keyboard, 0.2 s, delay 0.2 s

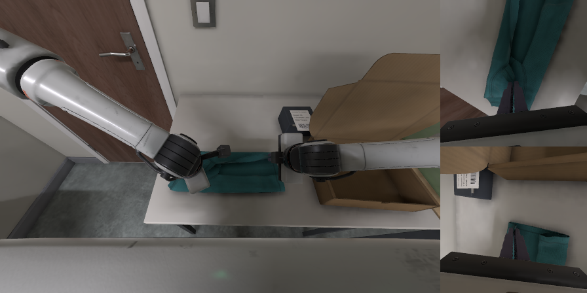R 190 460 280, 2 85 53, -2 53 -85, 5. L -70 458 221, 1 94 34, 42 30 -86, 5. Base. Head 0 54. Camera 492, 0 81 58, 100 0 0

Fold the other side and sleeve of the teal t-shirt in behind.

R> s1 k4 z15 L> s2 k2 z15
